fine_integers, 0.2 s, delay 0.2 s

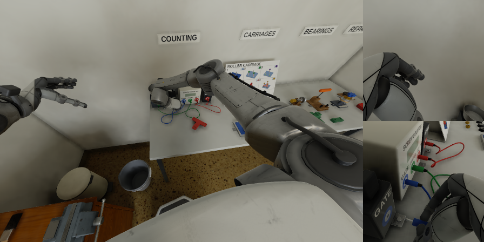R 744 -216 40, 44 -1 -90, -28 -95 -13, 0, tips 18 40 122, 19 61 123, 7 49 67, -11 47 60. L 617 199 388, 36 -69 -63, -93 -27 -24, 104, tips 9 10 133, 25 -112 135, 7 -113 135, -11 -113 131. Base. Camera 127 -27 676, 58 -23 -78, -37 -93 0
74430,-21566,4000,-29628,4708,-6944,0,1792,3960,12153,1908,6073,12298,686,4871,6744,-1087,4660,6026,61686,19918,38772,19648,-16613,11396,10370,877,987,13310,2491,-11248,13484,651,-11253,13532,-1136,-11320,13130,0,0,0

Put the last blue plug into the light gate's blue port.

75083,-21663,3603,-29525,3937,-6922,0,1692,4359,12055,2008,5572,12098,688,4795,6806,-1086,4668,6029,61707,19935,38755,19651,-16624,11401,10370,878,987,13311,2493,-11248,13484,651,-11251,13532,-1136,-11320,13130,20,-4,3
